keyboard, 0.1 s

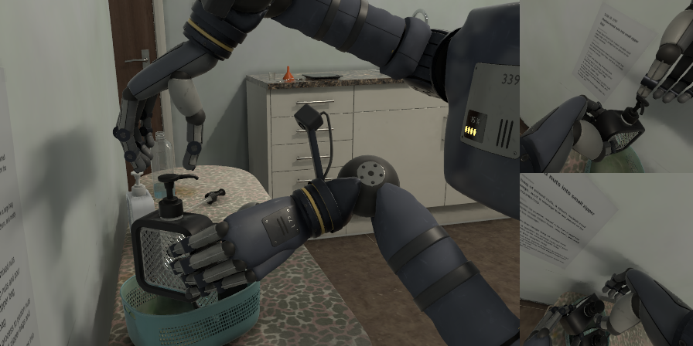R -114 132 540, 1 100 1, -100 1 7, 41, tips 15 19 125, 21 75 126, 4 75 125, -12 76 122, -28 77 109. L -89 239 528, -80 44 40, 47 4 88, 34, tips 14 -21 124, 21 -70 126, 5 -70 125, -12 -70 122, -28 -88 110. Camera 1126, -1 27 96, 100 3 0

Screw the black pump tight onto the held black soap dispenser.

R> d1 f1 q11 x1 L> x15
